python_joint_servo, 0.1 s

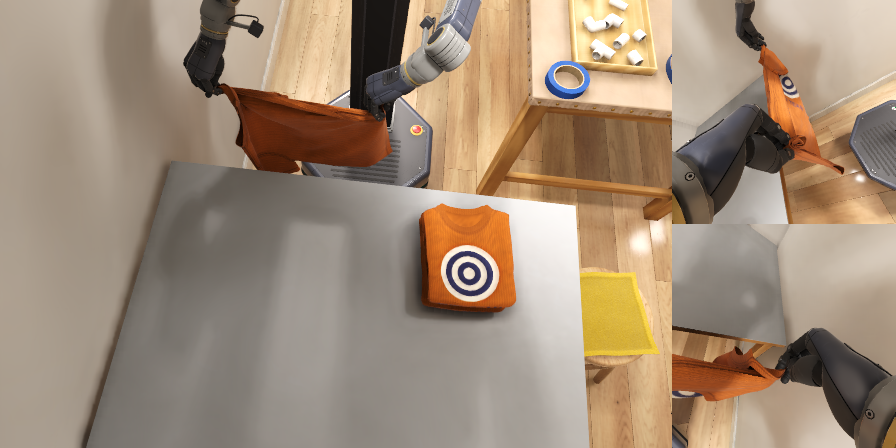R joints -3 -23 28 115 8 -58 5, 329 -357 932, 0 0 -100, 89 -45 0, 0, tips 14 73 108, 20 46 121, 5 36 119, -13 47 122, -27 49 110. L joints 18 -4 -31 103 33 -87 -70, 326 32 930, 0 0 -100, -11 99 0, 1, tips 15 -34 124, 21 -50 126, 3 -50 126, -11 -43 120, -27 -49 109. Torso joints 745. Base. Camera 1032 31 1890, -38 -6 -92, -13 99 -1
right.servo_j([-0.044, -0.408, 0.491, 2.015, 0.137, -1.009, 0.085])
right.gripper.move(0.000)
right.move_thumb(0.014, 0.073, 0.108)
right.move_index(0.020, 0.046, 0.121)
right.move_middle(0.005, 0.036, 0.119)
right.move_ring(-0.013, 0.047, 0.122)
right.move_little(-0.027, 0.049, 0.110)
left.servo_j([0.319, -0.064, -0.537, 1.796, 0.578, -1.521, -1.214])
left.gripper.move(0.001)
left.move_thumb(0.015, -0.034, 0.124)
left.move_index(0.021, -0.050, 0.126)
left.move_middle(0.003, -0.050, 0.126)
left.move_ring(-0.011, -0.043, 0.120)
left.move_little(-0.027, -0.049, 0.109)
torso.move(0.745)
base.move(0.000, 0.000, 0.000)

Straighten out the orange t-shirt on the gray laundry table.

right.servo_j([-0.044, -0.405, 0.495, 2.013, 0.138, -1.009, 0.081])
right.move_thumb(0.020, 0.077, 0.105)
right.move_index(0.019, 0.036, 0.115)
right.move_middle(0.005, 0.036, 0.118)
left.servo_j([0.318, -0.065, -0.537, 1.799, 0.575, -1.522, -1.213])
left.gripper.move(0.000)
left.move_thumb(0.022, -0.079, 0.099)
left.move_index(0.018, -0.023, 0.110)
left.move_middle(0.006, -0.036, 0.118)
left.move_ring(-0.011, -0.041, 0.119)
